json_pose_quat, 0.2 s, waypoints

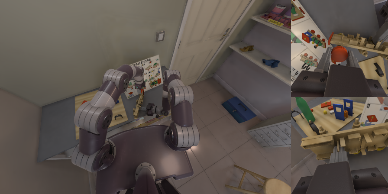R 360 -39 65, 40 81 -42, 89 -45 0, 4. L 498 -62 148, 1 -1 -100, -90 43 -1, 43. Base. Camera 11 -14 836, 51 -10 -85, -19 -98 0
{"right": {"position": [0.360, -0.039, 0.065], "rotation": [0.284, -0.718, -0.442, -0.457], "gripper": 0.004}, "left": {"position": [0.498, -0.062, 0.148], "rotation": [0.001, 0.535, -0.845, 0.007], "gripper": 0.043}, "base": [0.000, 0.000, 0.000]}

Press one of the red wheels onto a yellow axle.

{"right": {"rotation": [0.284, -0.717, -0.442, -0.458], "gripper": 0.000}, "left": {"position": [0.497, -0.062, 0.143], "rotation": [0.004, 0.535, -0.845, 0.004], "gripper": 0.033}}
